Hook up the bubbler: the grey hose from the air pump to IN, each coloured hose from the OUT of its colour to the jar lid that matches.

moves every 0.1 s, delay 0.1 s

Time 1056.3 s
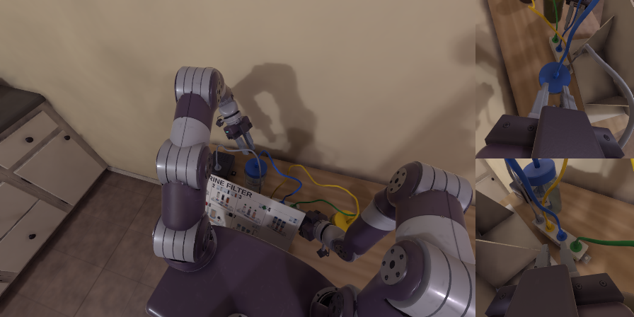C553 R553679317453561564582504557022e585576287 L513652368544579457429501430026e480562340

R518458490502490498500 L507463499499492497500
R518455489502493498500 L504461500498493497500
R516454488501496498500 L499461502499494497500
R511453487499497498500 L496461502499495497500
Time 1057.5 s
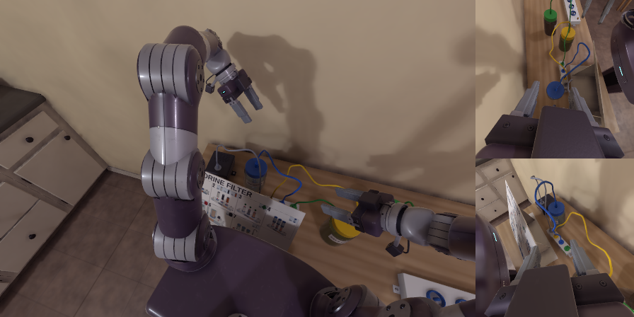C553 R566623306449564557573497568060e563532244 L515605370558574467446504416060e475543323

L501495498
hold
L500499500
hold
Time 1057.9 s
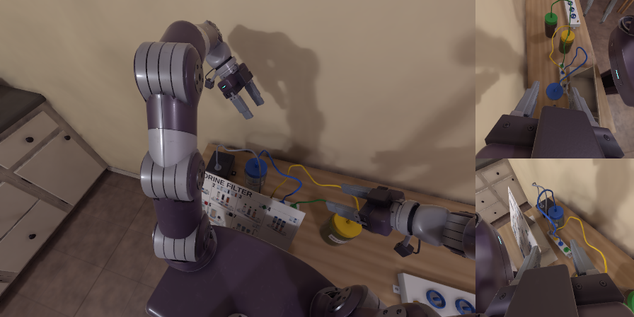C553 R566618305449563559574496568060e559531241 L515602369558574467447504415060e475542321

hold
L499500499
hold
hold
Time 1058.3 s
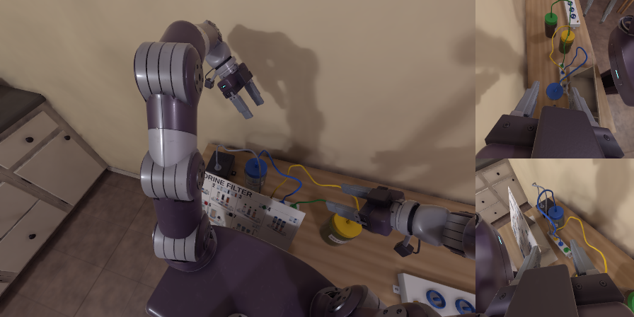C553 R566618305449563559574496568060e559531241 L515602369558574467447504415060e475542321

hold
hold
hold
hold
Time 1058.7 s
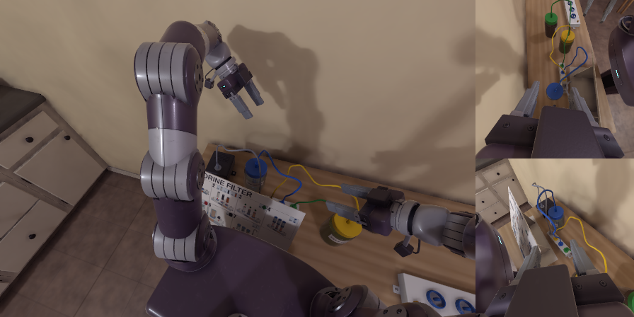C553 R566618305449563559574497568060e559531241 L515602369558574467447504415060e475542321

hold
hold
hold
hold
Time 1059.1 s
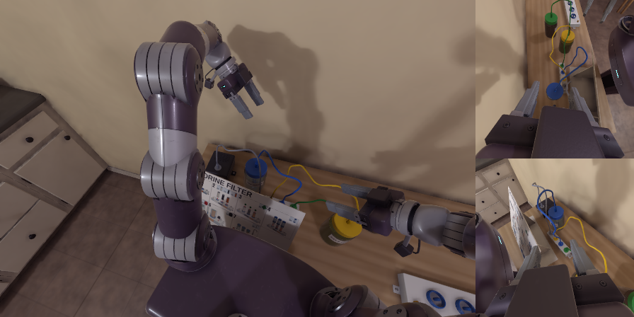C553 R566618305449563559574496568060e559531241 L515602369558574467447504415060e475542321

done
